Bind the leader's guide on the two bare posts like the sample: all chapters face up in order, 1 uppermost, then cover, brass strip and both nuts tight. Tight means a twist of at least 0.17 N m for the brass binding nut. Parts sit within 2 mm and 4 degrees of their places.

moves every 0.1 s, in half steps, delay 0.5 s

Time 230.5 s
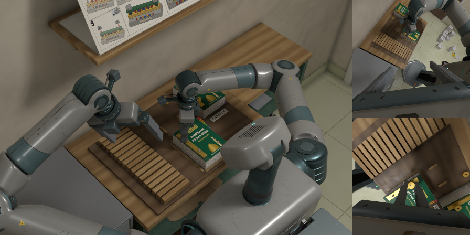C548 R522863552500600500507500600022e604804573 L485779481536589526593467482128e409755406

R501498498502638501500
R501498498502614501500
R501498498500570500500e500504500
R503498500500532500500
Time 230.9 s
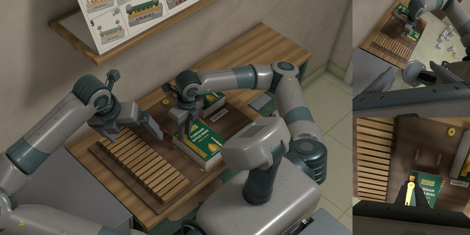C548 R522863552500600500575500566023e604806572 L485779481536589526593467482128e409755406

hold
hold
hold
R501498498500502500511
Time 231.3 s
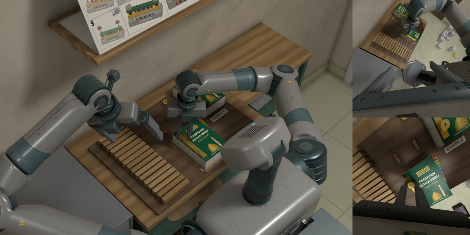C548 R522863552500600500600500496023e604809572 L485779481536589526593467482128e409755406

hold
hold
R501498498
hold
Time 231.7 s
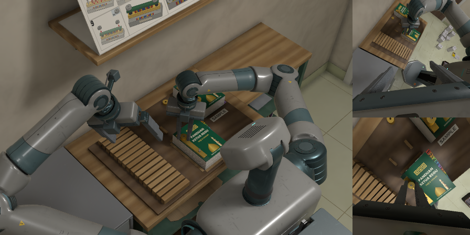C548 R522863552500600500599500483023e604808572 L485779481536589526593467482128e409755406

hold
R501496498
R501480498
R502462501501494498500
R495446516505466496500e484446511
R489440537510432493500e480430513
R480444570514408495500e480432510
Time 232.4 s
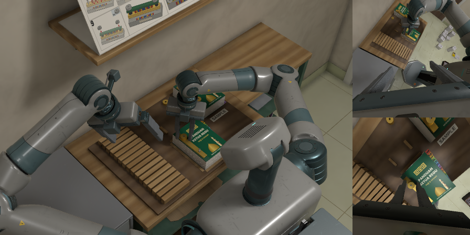C548 R522863553500600500598500482034e604808572 L485779481536589526593467482128e409755406

R474456598514398495500e488452506
R469476620510398497500
R465492632507402498500
R464506633503406500500
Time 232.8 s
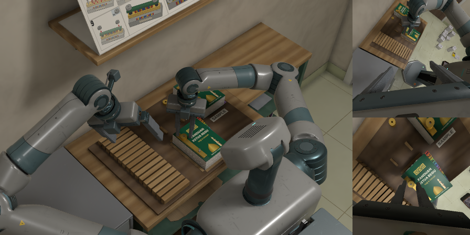C548 R522858553501600501599499487034e603805572 L485779481536589526593467482128e409755406

R461514634502410501500
R462524629497410500500
R464532623496410499500
R466540607492408494500
